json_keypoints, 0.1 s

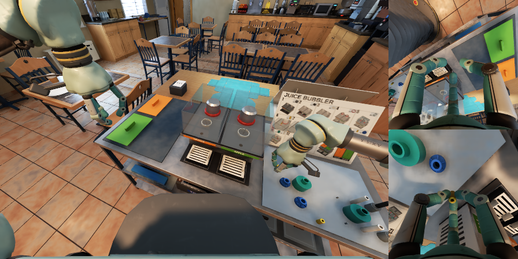R 383 -368 93, 0 1 -100, 21 98 1, 9, tips 0 -14 146, 9 6 146, -10 6 146. L 408 252 365, 1 0 -100, 37 93 0, 30, tips 0 23 147, 20 -11 147, -20 -12 147. Base. Camera 106 -1 616, 69 0 -72, 0 -100 0
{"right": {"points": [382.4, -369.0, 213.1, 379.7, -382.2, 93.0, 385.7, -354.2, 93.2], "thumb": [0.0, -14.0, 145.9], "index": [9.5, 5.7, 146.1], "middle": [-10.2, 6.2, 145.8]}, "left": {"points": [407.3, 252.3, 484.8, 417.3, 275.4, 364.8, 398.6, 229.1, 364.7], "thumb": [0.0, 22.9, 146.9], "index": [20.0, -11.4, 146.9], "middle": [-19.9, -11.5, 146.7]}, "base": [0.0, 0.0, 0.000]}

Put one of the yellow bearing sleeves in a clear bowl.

{"right": {"points": [384.7, -366.6, 277.7, 382.5, -375.5, 157.6, 386.8, -356.0, 157.8], "thumb": [0.0, -3.8, 140.6], "index": [-2.5, -2.2, 138.2], "middle": [1.9, -0.8, 138.5]}, "left": {"points": [407.6, 252.4, 484.6, 417.6, 275.4, 364.7, 398.9, 229.2, 364.6], "thumb": [0.0, 23.0, 147.0], "index": [19.5, -11.7, 147.0], "middle": [-20.3, -11.1, 146.8]}}
